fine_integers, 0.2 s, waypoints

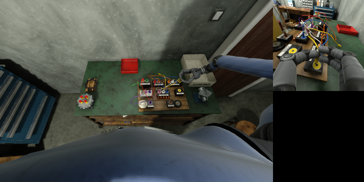R 681 -413 918, -15 90 -41, 98 18 4, 0, tips 0 -11 159, 15 8 160, -15 11 161. Base. Head 0 62. Camera 121 -10 1738, 47 1 -88, 0 -100 -1
68130,-41270,91790,-13348,-16446,-9062,0,0,-1059,15890,1517,828,15960,-1517,1130,16055,0,0,0,5,10819

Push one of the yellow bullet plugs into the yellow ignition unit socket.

68141,-41198,91523,-13111,-16725,-9170,0,0,-663,15622,1517,605,15840,-1517,748,15863,-3,-4,-4,-2,10818
